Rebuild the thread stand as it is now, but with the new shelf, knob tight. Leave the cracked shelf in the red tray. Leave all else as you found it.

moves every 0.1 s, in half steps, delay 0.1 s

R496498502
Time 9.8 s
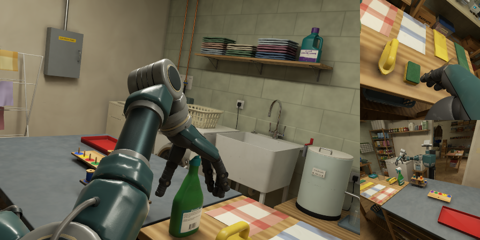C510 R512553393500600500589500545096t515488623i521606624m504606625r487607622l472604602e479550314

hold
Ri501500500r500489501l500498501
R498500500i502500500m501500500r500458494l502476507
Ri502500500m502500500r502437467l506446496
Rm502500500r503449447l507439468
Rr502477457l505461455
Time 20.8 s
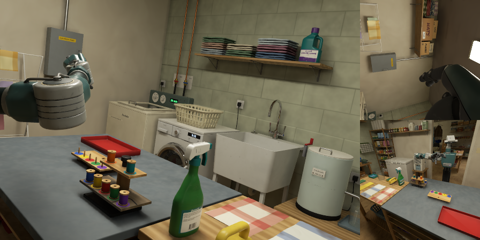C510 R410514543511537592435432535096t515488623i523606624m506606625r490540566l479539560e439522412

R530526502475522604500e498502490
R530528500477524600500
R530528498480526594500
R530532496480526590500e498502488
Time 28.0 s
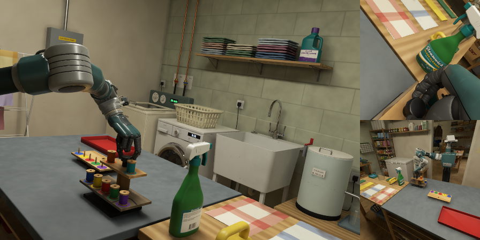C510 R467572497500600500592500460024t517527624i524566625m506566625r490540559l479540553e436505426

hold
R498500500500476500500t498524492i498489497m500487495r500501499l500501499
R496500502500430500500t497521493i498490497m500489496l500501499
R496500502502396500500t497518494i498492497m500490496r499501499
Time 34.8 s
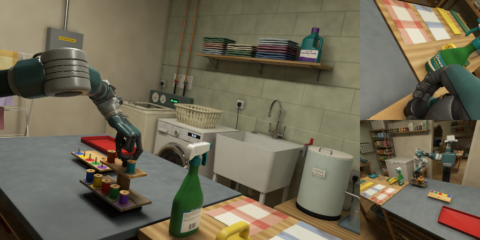C510 R467572498500600499599500488026t517527624i523567625m506568625r490540562l479539556e437507421

R496500500502384500500m500494498r500500497l500500498
R498500500502392500500r500501497l500500498
R498500500502402500500e486530438
R498500500502408500500
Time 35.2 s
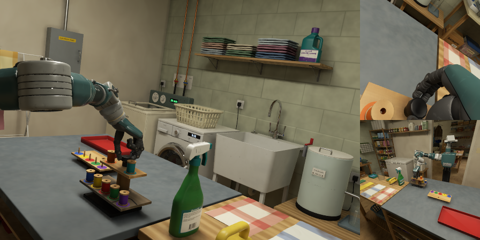C510 R466572497500600499580501560026t516527624i523567625m506569625r490540559l479540553e434514402

R498498500502412500500r500501498l500501499
R500498500502416500500t499509498i500497499m500495499
R500498500500416500500l500501499e508532506
R500500500500414500500t499511497i500496499r500501499l500501499
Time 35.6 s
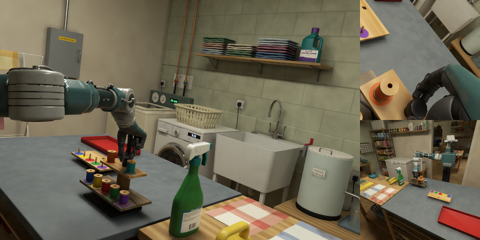C510 R466572497500600500531500595027t516526624i523567625m506568625r490541557l478541552e433518396

R500500500500408500500t499513497m500495498
R500498500500400500500r500501499
R500498502500392500500
R498498502500386500500t498512497m500494498e525504600
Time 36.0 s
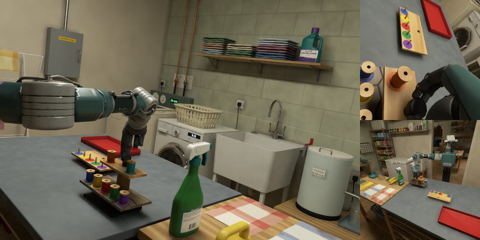C510 R467572497500600499467501594026t516527624i524567625m506568625r490542556l478541551e436523403

R498498502500384500500
R498498502500382500500
R498498502500384500500e507502628
R498498502498398500500
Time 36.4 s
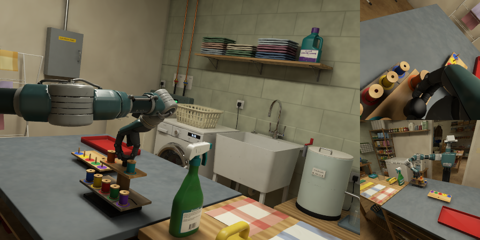C510 R467572497500600501409500542026t517527624i524568625m507568625r490542556l478541551e441524423

R496498502498412500500
R496498500498424500500t496511497i499494498r499501500e490490578
R496498500498450500500
hold
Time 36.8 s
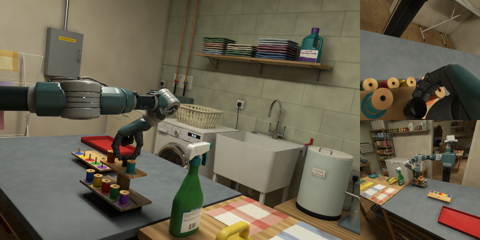C510 R467572497499600501400499490026t517527624i524568625m507569625r490543556l478541551e440523441

hold
hold
R494496502496502498500t499505499i499497500m500497499
R494494502496514498500t501500500i500501500m500499500e500496500
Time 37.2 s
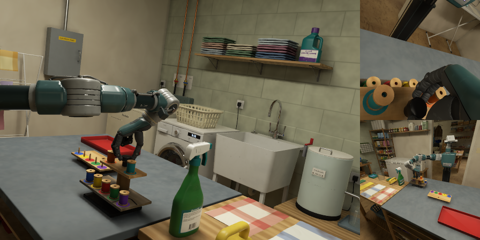C510 R467572497499600501402499481026t515527624i524567625m507569625r489543556l478541551e439522444

R494490502498550498500t500499500m500501500
R496486500500590500500t500499500i500502500m500502500e508494424
R496488496500612500500t500499500i500502500m500503500e507494396
R496494496500616500500t500498500i500503500m500503500e499494384
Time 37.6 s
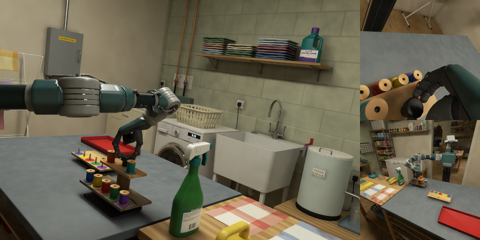C510 R467570498500600500403500522030t515525624i524570625m507571625r489543556l478541551e440521436

R494498498500618500500t500497500
R494500500500618500500t500496500i500501500r500499502l500499501
R494500500500616500500r500498503l500499503e477496396
R496498502500612500500t500498500i500501500r501497504
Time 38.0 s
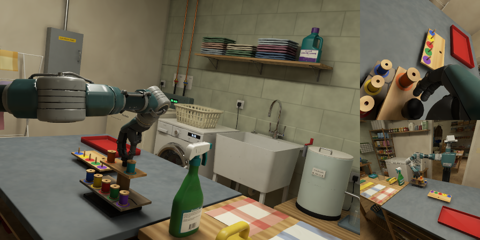C510 R467570497500600499449501586036t515522624i524572625m507573625r490542557l478541552e439520412

R496498502502602500500r500499506l501499505
R496500502502592500500i499501500r500500504
R494500500500586500500r500500502l500500503e484480468
R494498500500586500500r500500502l500500502
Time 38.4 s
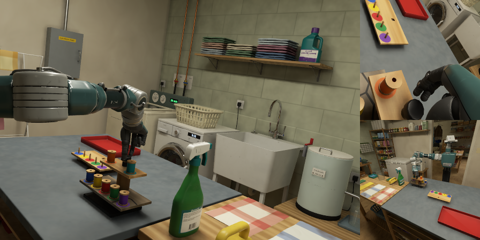C510 R467570497499600500516500599037t515521624i524573625m507573625r490541563l478540557e434519398

R494498502500584498500r500500502e498498496
R496500500500586500500r500500502e508518512
R500500500498594500500r500500502l501500501
R500498500500602500500
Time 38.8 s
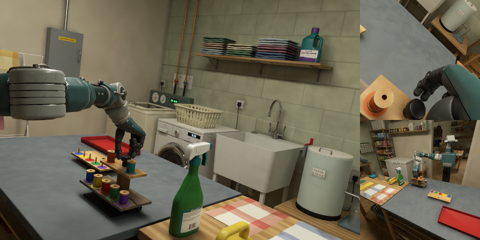C510 R466570497499600500568501573038t515521624i523573625m507573625r490541565l478540558e433517397

R498496502500608498500
R498498500498614498500e518470590
R500498500498618500500
R500498500498618500500e511474610
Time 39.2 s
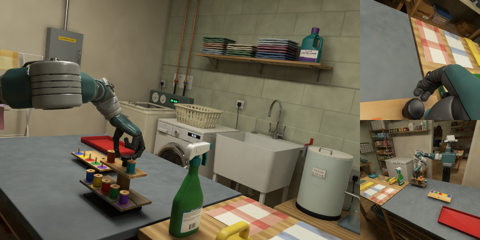C510 R467570497500600500600500506038t515521624i523573625m507573625r490541566l479540559e437513409

R498498500498618500500
R496500500498618500500e501490606
R496506498498618500500e493486602
R498510498498606500500
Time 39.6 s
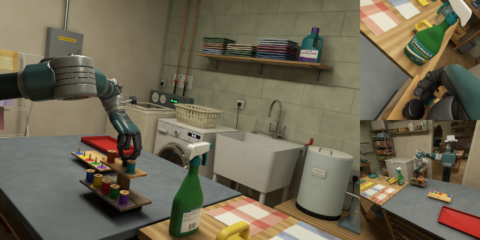C510 R467570498500600501573501432038t515521624i523573625m507573625r490541566l479540559e438510430

R498506500498568500500
hold
R496498498
hold
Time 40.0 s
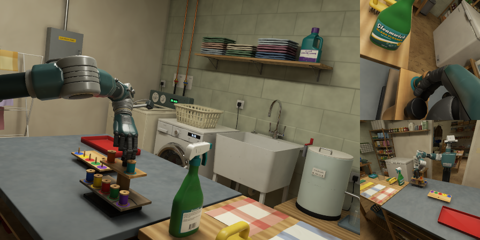C510 R467572498500600500540500409038t515521624i523573625m507573625r490541566l479540559e437510442

hold
hold
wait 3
R498498500500498500500t500503500i500498500m500497500
R498498500500488500500t500509500i500492500m500491500e498490494
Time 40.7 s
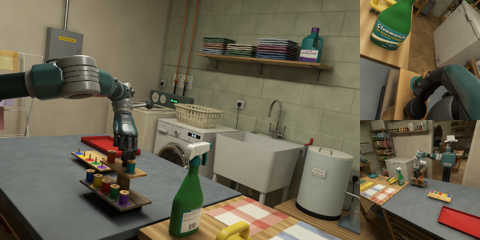C510 R467572498500600500541500409038t515521624i523573625m507573625r490541566l479540559e437510442

R498498500500450500500t500502500i501500500m500499500
R496498498500410500500t500505499i500499500m499498499r500500499
R496500498502388500500t500509498i500498500m499496498r500500497l500500497e504494412
R496500498502384500500t500512497i499495499m500494498
